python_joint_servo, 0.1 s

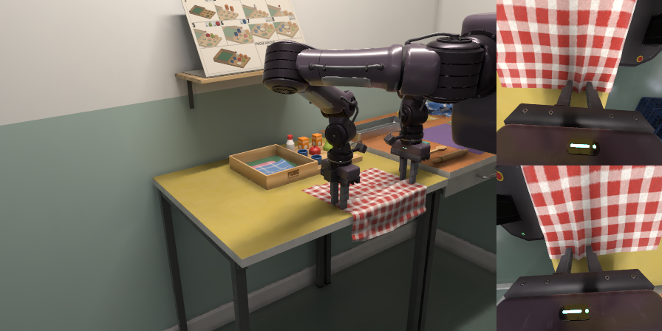R joints 94 30 -119 110 -64 -6 78, 395 -109 13, 0 0 -100, 100 -1 0, 26. L joints 95 43 -121 113 -63 -7 67, 398 178 13, 0 0 -100, -100 2 0, 26. Torso joints 698. Base. Camera -388 918 539, 81 -46 -35, -51 -86 -6
right.servo_j([1.634, 0.520, -2.070, 1.918, -1.111, -0.107, 1.368])
right.gripper.move(0.026)
left.servo_j([1.652, 0.746, -2.104, 1.971, -1.103, -0.128, 1.164])
left.gripper.move(0.026)
torso.move(0.698)
base.move(0.000, 0.000, 0.000)

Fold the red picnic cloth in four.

right.servo_j([1.631, 0.520, -2.071, 1.915, -1.109, -0.108, 1.366])
left.servo_j([1.648, 0.745, -2.107, 1.967, -1.098, -0.130, 1.162])
